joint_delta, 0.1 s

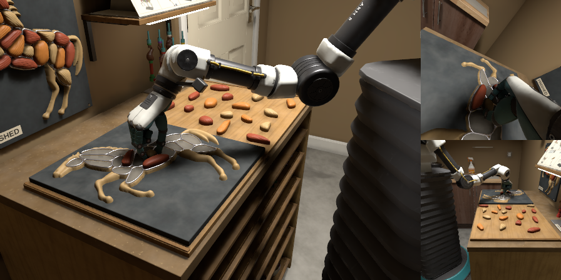R joints 25 10 83 27 -75 -29, 563 -249 52, 0 0 -100, 88 47 0, 11, tips 15 29 125, 15 67 126, 6 43 74, -10 40 66, -21 39 59. Torso joints 443. Base. Camera 557 489 471, -16 -87 -47, -98 19 -1

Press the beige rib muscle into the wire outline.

R500500503500498501489t501506498i501492498m501500497r500500497l501500497 B500500500
